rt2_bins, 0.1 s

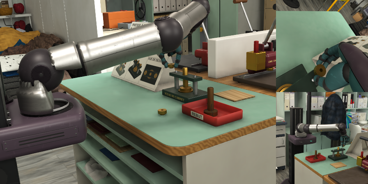R 586 245 123, 0 0 -100, -59 81 0, 22, tips 15 28 124, 24 64 125, 6 65 125, -10 43 56, -22 42 51. Camera -53 -908 382, 38 89 -27, 91 -41 -7

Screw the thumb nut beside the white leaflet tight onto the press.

0 129 128 127 128 128 131 237 128 128 128 128 128 128 128 128 128 128 128 128 128 128 128
